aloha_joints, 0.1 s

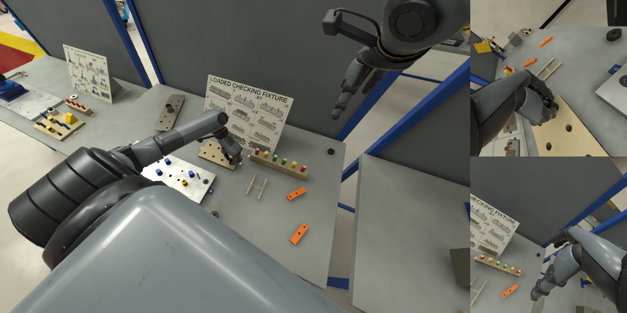R joints 92 50 -57 104 -110 95 -110, 505 12 487, 0 0 -100, 100 0 0, 96, tips 17 -13 122, 29 106 123, 6 107 125, -18 107 121. L joints 6 48 -18 95 83 -77 -79, 451 291 55, 0 1 -100, 3 100 1, 14, tips 17 -31 123, 25 -63 125, 6 -61 124, -13 -40 63. Torso joints 835. Base. Camera 109 39 727, 46 31 -83, 56 -83 0
[0.110, 0.829, -0.320, 1.657, 1.451, -1.342, -1.386, 0.15, 0.017, -0.031, 0.123, 0.025, -0.063, 0.125, 0.006, -0.061, 0.124, -0.013, -0.040, 0.063, 1.614, 0.866, -0.994, 1.812, -1.921, 1.662, -1.913, 1.00, 0.017, -0.013, 0.122, 0.029, 0.106, 0.123, 0.006, 0.107, 0.125, -0.018, 0.107, 0.121, 0.835, 0.000, 0.000, 0.000]

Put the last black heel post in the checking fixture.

[0.077, 0.871, -0.286, 1.736, 1.478, -1.374, -1.368, 0.01, 0.018, -0.042, 0.120, 0.024, -0.056, 0.123, 0.006, -0.057, 0.122, -0.013, -0.040, 0.060, 1.614, 0.866, -0.994, 1.814, -1.920, 1.663, -1.912, 1.00, 0.017, -0.013, 0.122, 0.029, 0.106, 0.124, 0.006, 0.107, 0.125, -0.018, 0.107, 0.121, 0.836, 0.000, 0.000, 0.000]
